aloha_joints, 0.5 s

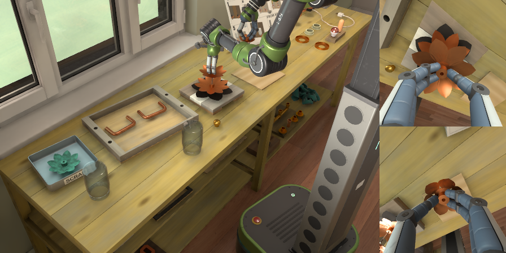R joints 5 35 45 40 -75 93, 679 -209 169, 0 0 -100, -30 -95 0, 12, tips 0 -16 146, 12 13 146, -12 14 147. L joints -7 10 79 31 -63 126, 568 108 146, 0 0 -100, 60 -80 0, 11, tips 0 15 145, 12 -13 146, -12 -13 146. Torso joints 793. Base. Camera -541 1098 1059, 60 -47 -64, -61 -79 1
[-0.127, 0.178, 1.383, 0.543, -1.096, 2.203, 0.09, 0.000, 0.015, 0.145, 0.012, -0.013, 0.146, -0.012, -0.013, 0.146, 0.094, 0.611, 0.790, 0.706, -1.302, 1.624, 0.09, 0.000, -0.016, 0.146, 0.012, 0.013, 0.146, -0.012, 0.014, 0.147, 0.793, 0.000, 0.000, 0.000]

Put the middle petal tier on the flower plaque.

[-0.123, 0.184, 1.363, 0.564, -1.103, 2.158, 0.00, 0.000, 0.008, 0.143, 0.012, -0.009, 0.145, -0.012, -0.005, 0.143, 0.094, 0.610, 0.791, 0.706, -1.303, 1.625, 0.00, 0.000, -0.010, 0.144, 0.012, 0.010, 0.145, -0.012, 0.011, 0.145, 0.793, 0.000, 0.000, 0.000]
